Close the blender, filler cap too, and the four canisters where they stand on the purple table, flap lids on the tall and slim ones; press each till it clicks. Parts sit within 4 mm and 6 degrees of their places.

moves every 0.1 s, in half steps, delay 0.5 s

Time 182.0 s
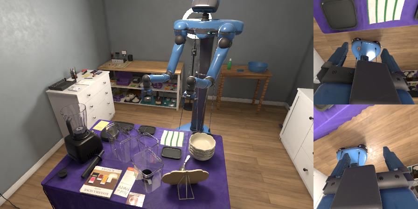C530 R474706628500600500413500550094e530660684 L564688567500600500413500550094e617654622

hold
R495508525500510500500 L512494497493500507500
R486524559500524500495 L531488492481502515500
R483532583500530500500 L558478491475502516500
R482532590500532500492 L584468490477502515500
R481532589498534501500 L598464489479502511500
R480534587500534500500 L601464487480502510500
R480536587500534500500 L599464483480504513500
R480536587501534502500 L597464484477504515500
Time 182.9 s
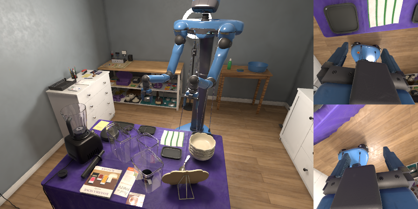C530 R471710639500600500421500562089e532663690 L571685565491599488414499551094e624660627

R486524562501524502500 L597462484472502516500
R494510528500510500497 L598460486472502516500
R499500506500502500497 L598460486473504517500
R500498500503500501497 L598462486473504517500
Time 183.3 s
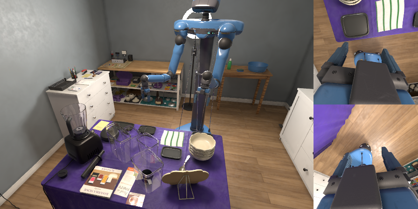C530 R467718658500600499440501580086e536666699 L593677562481594473415498553094e638666636

R501500497503500501497 L599462483473502517500
R501500497 L599460483473502517500
L597460487472502516500
L598458489470502517500
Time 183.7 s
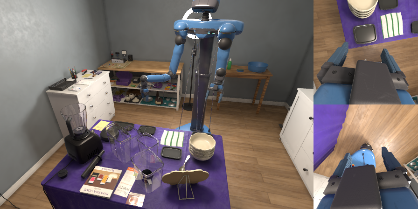C530 R465721667500600499450501586086e537667702 L615668559468583455417498556094e649669646

L599458488472502519500
L599458488473502517500
L573470491480502513500
R500500500 L532488494
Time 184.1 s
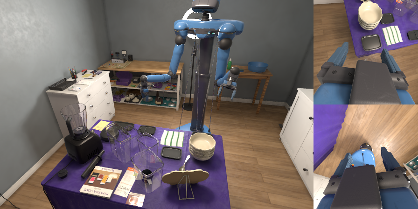C530 R465721667500600500450500586083e537667702 L637660556456567440419499558094e653670653

L505498497
hold
hold
hold
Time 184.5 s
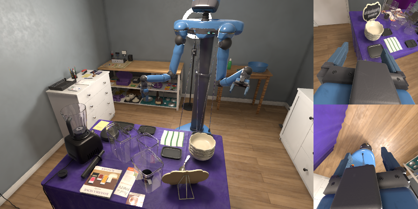C530 R465721667500600500450500586083e537667702 L657651554447548430420500560094e655669652

hold
B500497502
B501491506
B503485511
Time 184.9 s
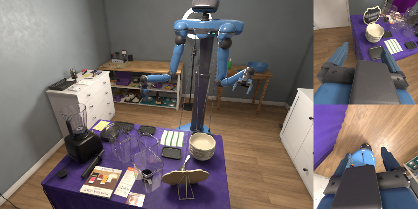C530 R465722667500600500450500586083e537667702 L657651554447548430420500560094e656669651

B504479515
B504473519
B505468523
B506464526
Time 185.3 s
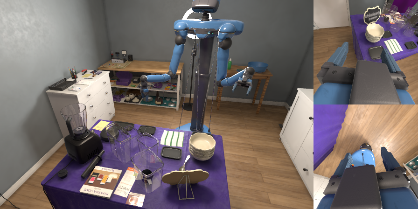C530 R464721666500600500449499586083e535667702 L658651555448548429419500559094e655669652

B507459530
B508454533
B508451536
B509447539
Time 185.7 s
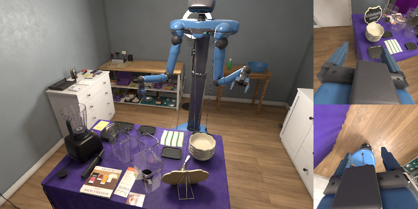C530 R455721661500600500444500583083e525667701 L654651561452548427416500555094e647669659

B510443541
B511440543
B511438545
B512436546
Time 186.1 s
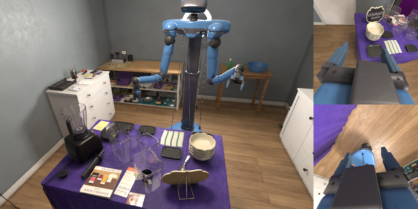C530 R441721652500600500436500577083e506667699 L650651573460548422411500546094e632669669

B512435547
B512435548
B512435548
B512434547
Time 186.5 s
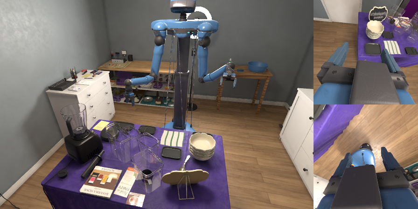C530 R424721638500600500426500568083e482667693 L641651587470548417406500534094e611669680

B512435546
B512437546
B511439545
B511441543
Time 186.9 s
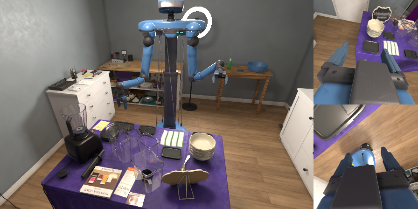C530 R407721620500600500417500556083e457667682 L629651601483548414402500520094e586669688

B510444541
B509447538
B508450536
B508455533
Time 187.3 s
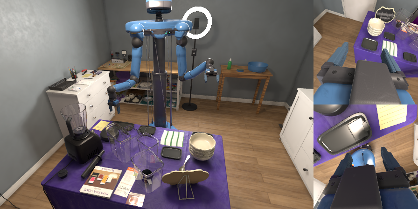C530 R394722600500600500410500544083e435667669 L616651613495548412400500506094e561669693

B507460529
B506464526
B505469523
B504475518
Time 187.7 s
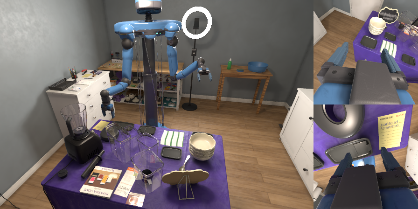C530 R385722582500600500406500533083e417667655 L604651621506548413400500494094e540669694

B503480514
B502486510
B501492506
hold
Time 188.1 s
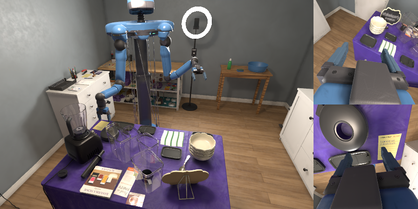C530 R380722569500600500403500525083e406667644 L595651626513548413401500485094e525669694

hold
hold
hold
hold
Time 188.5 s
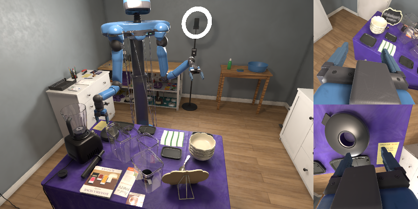C530 R378722563500600500402500522083e402667640 L591651628516548414402500482094e520669693

hold
R500538482500502500500
R502574466
R504580468500502500500
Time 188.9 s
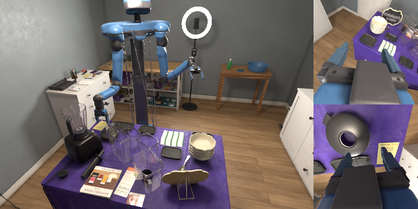C530 R379721564500600500402500522083e402667640 L592651628516548414402500482094e520669693

R501570480
R500564490
R499554498
R500530502
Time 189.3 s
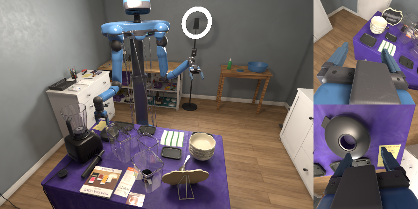C530 R379732559500600501403500523083e401665636 L592651628516548414402500482094e520669693

hold
hold
R502500500500500500460
R500500500500500500460
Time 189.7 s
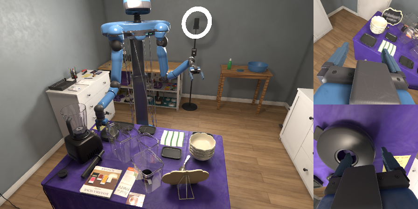C530 R379744557500600501403500523083e400663631 L592651628516548414402500482094e520669693

R500500500500500500460
hold
R500500500500500500460
R500500502500500500460
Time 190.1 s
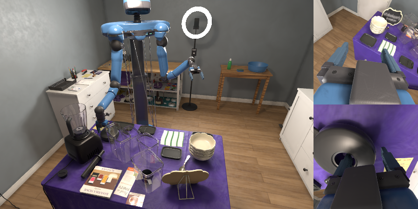C530 R379745557500600500403500523083e400663631 L592651628516548414402500482094e520669693

R500500500500500500490
R500500500500500500490
R500500500500500500490
hold
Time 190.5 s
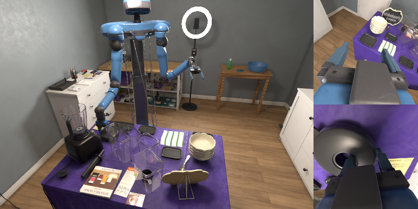C530 R379745557500600500403500523058e400663631 L592651628516548414402500482094e520669693

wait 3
R500464500
R498428500
R497404497500502500500
R497396497500502500500
R491388494498504501500
R488382491496506501500
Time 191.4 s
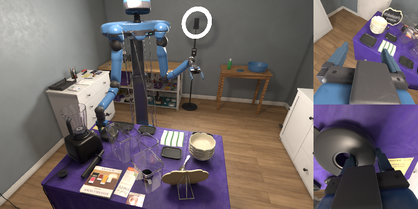C530 R379744557500600500403499523057e400664632 L592651628516548414402500482094e520669693

R486380490494506500500
R486380488491504504500
R487380486480504505490
R485380484471506509500
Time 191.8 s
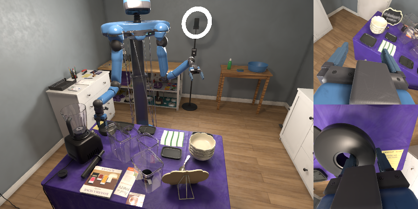C530 R378723556499600499403499524056e401665634 L592651628516548414402500482094e520669693

R485380484465506510500
R485382484462504511500
R484380484462504511500
R484378484462504511500
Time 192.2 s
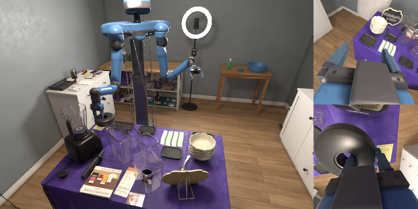C530 R375694553496599489404499528055e399664632 L592651628516548414402500482094e520669693

R484376482464506512500
R484378484464506512500
R484378484465504510500
R483380479467504508500
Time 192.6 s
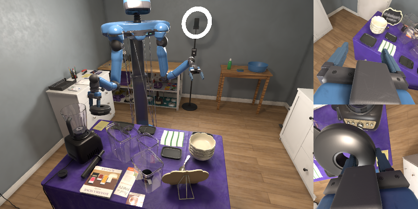C530 R372671551488593466405500532057e399664631 L592651628516548414402500482094e520669693

R473390467474506506500
R461410451484508500500
R449454432502512492500
R442500418518512486500
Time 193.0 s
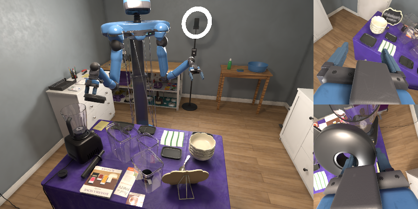C530 R369644547479579443406501535056e396661625 L592651628516548414402500482094e520669693

R443534416529512483500
R447554423536512480500
R454556435538510479500
R462548445536508480500
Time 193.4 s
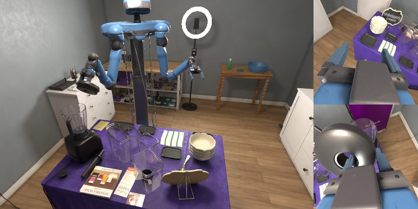C530 R362622538474569432409505540055e389651611 L592651628516548414402500482094e520669693

R473538460533506483500
R480528472528506486500
R491514487516504492500
R499504498
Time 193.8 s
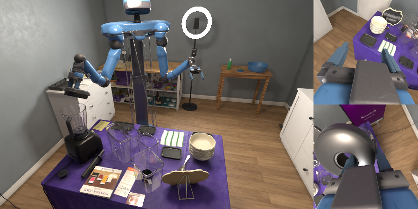C530 R348632518481588457414506551055e382635597 L592651627516548414402500482094e520669693

R501502502
hold
hold
hold
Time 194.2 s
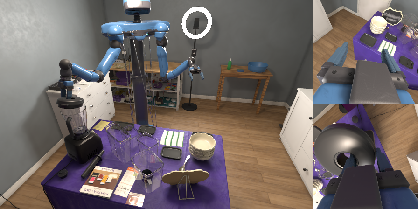C530 R344638511488596476417504555055e377621589 L592651628516548414402500482094e520669693

R504516501507500496500
R508530502514500493500
R507532504519500490500
R505530505521500489500
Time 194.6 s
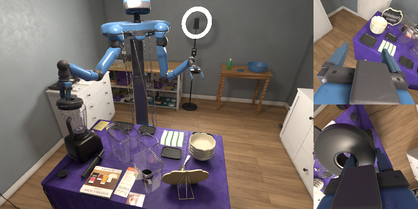C530 R344638512489597477417504555055e377622589 L592651628516548414402500482094e520669693

R504528507521500489500
R502526507521500491500
R501514504
R501502502502500499500
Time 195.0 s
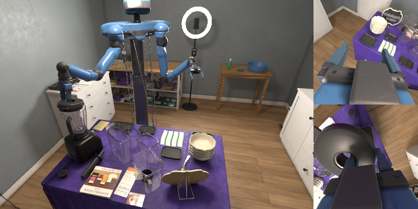C530 R345644512493599486417502556056e377618587 L592651628516548414402500482094e520669693

hold
hold
hold
hold
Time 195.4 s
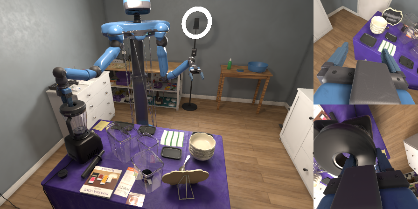C530 R345649513499600500417499556057e376611584 L592651628516548414402500482094e520669693

R500508500
R500518500
R502524500
R500532500
R500534500
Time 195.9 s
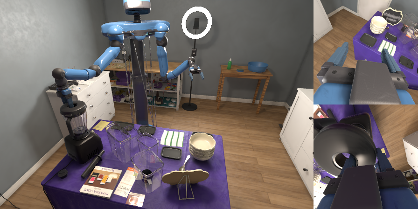C530 R346649513499600500417499556058e376611584 L592651628516548414402500482094e520669693

hold
hold
R500540498
R500544500
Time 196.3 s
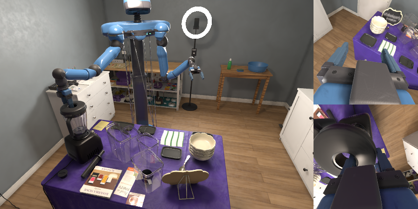C530 R346650513499600500417499556058e376610584 L592651628516548414402500482094e519669693

R500546500
hold
hold
hold
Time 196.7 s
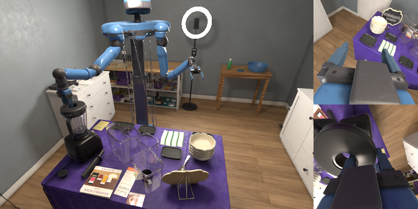C530 R345650513498600500417499556058e376610584 L592651628516548414402500482094e519669693

R502532499
R500520500
R500506500
R502496500
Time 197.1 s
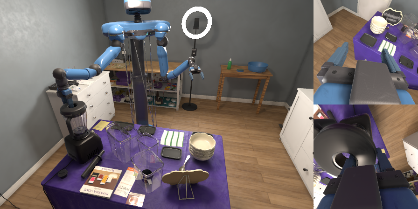C530 R345650513498600499417499556058e376610584 L592651629516548414402500482094e519669693

R502492500
hold
hold
hold
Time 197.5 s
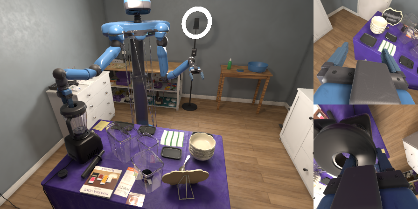C530 R345650513498600500417499556058e376611584 L592651628516548414402500482094e520670693

hold
hold
R493500502
R491500504
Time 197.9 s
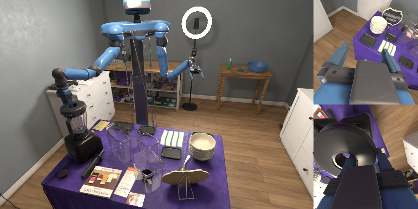C530 R346649513499600501417499556058e376611584 L592651628516548414402500482094e520669693

R493498502
hold
hold
hold
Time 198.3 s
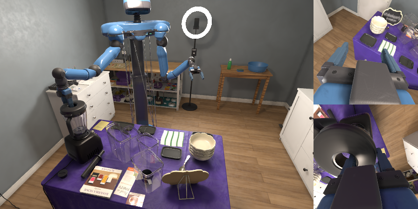C530 R346649513499600500417499556058e376611584 L592651628516548414402500482094e520669693

R500510500
R501520502
R501526502
R501534502
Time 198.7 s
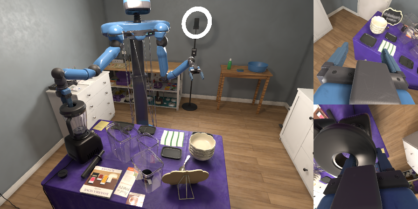C530 R344649513499600500417499556058e375610584 L592651628516548414402500482094e520669693

R501534502
hold
hold
hold
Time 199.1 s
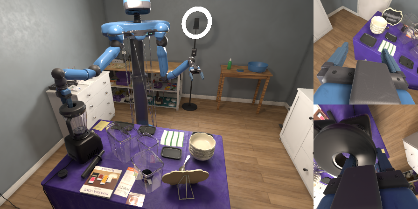C530 R344649513499600499417500556058e375611585 L592651628516548414402500482094e520669693

R498518500
R498504500502500499518
R498500500
R500500500
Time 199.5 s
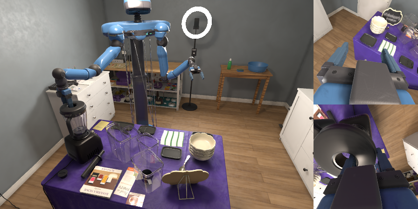C530 R345650514498600500417499556058e375611584 L592651629516548414402500482094e519669693

hold
hold
hold
hold
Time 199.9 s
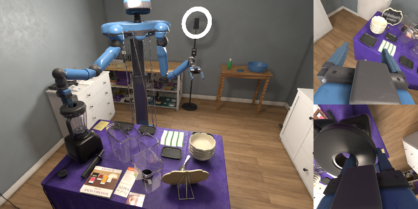C530 R345649513498600500417498556058e375611584 L592651628516548414402500482094e520670693

hold
R497478495486498505500
R496456493470500511500
R493448496467506510500
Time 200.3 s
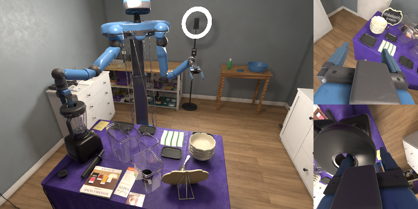C530 R344649513499600501417499556076e375611584 L592651628516548414402500482094e520669693

R488450499471510501500
R476462504479522484500
R467476508487532470500
R460480511491538461500
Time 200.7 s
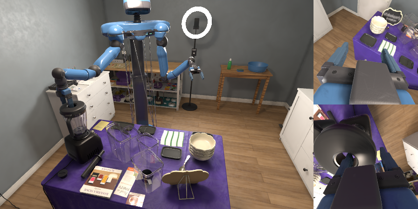C530 R344645512495599490417501556076e376617587 L592651627516548414402500482094e520669693

R457482514497542454500
R459480515503542453500
R463480516507542454503
R465478516507542456500
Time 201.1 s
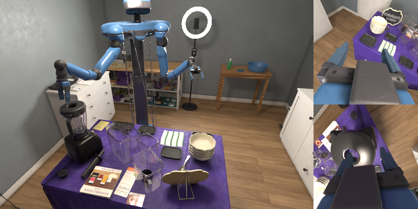C530 R339636513501597474428519567076e371619590 L592651628516548414402500482094e520669693

R462478513502544457500
R456476510495548462500
R452476511490552465500
R450476510488552466500
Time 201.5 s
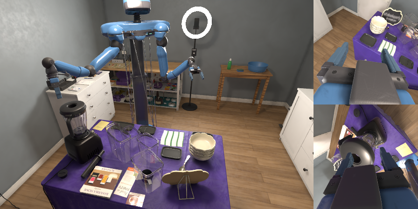C530 R331633515522593471458536584076e359609593 L592651628516548414402500482094e520669693

R449476508485552468504
R449476508485552468500
R448476510486552466500
R448476510486552466500
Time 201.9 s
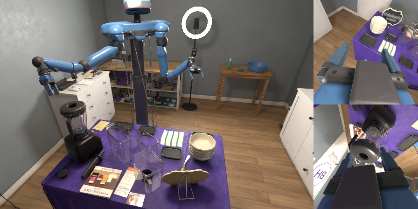C530 R323628518538583460502542591076e350606599 L592651628516548414402500482094e520669693

R446476509488552466500
R444476511488552466503
R444476511485550468500
R443476513485550468500
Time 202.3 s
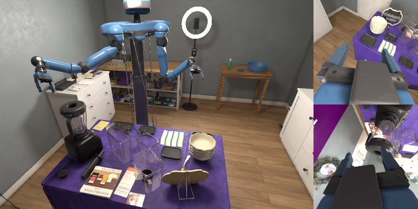C530 R311622520537568437548544576080e345612608 L592651628516548414402500482094e520669693

R443476513487552468500
R445478513487550468500
R450480512489546470500
R456482512490540475500
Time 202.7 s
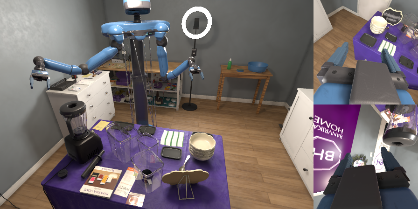C530 R299617522524553419583533546083e343619615 L592651628516548414402500482094e520669693

R465488510492532482500
R480494505497518489500
hold
hold
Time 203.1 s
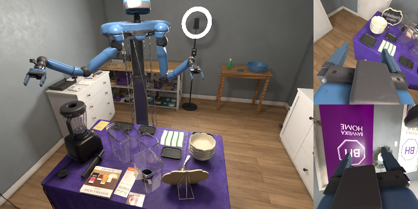C530 R286612525502541409599512508083e344625619 L592651628516548414402500482094e520669693

hold
hold
hold
hold
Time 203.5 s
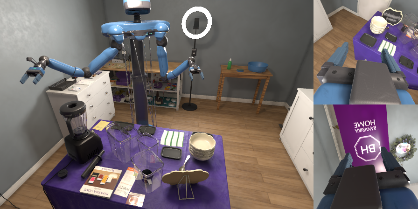C530 R280610526489538408599500489083e344626620 L592651628516548414402500482094e520669693

hold
B499500501
B497497504
B495494507
B492491511
B489488514
B486484518
B484482521
B481480524
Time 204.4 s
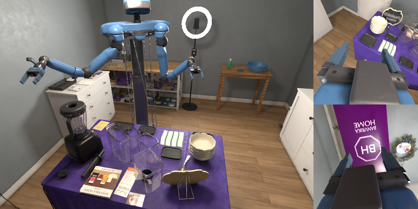C530 R281610525490538408599500490083e344627619 L592651630517548414402500481094e518669695

B479477527
B477474531
B476472533
B474470535
